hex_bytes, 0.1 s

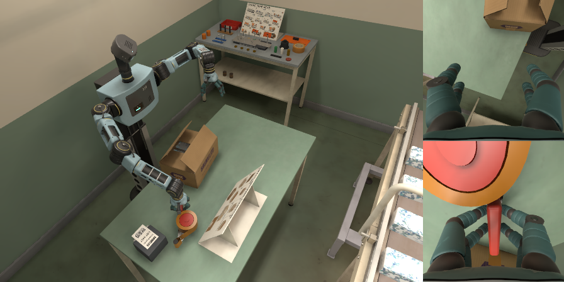R -242 1284 769, -2 99 13, -99 0 -13, 15, tips 18 -14 130, 19 17 130, -19 17 130, -19 -14 130. L -52 988 1365, 7 98 -19, -95 12 28, 109, tips 19 63 131, 19 -63 131, -19 -63 131, -19 63 131. Base. Camera 1338, -4 72 70, 100 6 0

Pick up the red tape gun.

7F182C71D800800800FFF800800800800800800800800800800800800800800800800800800057800800800800800800800800800800800800800800800
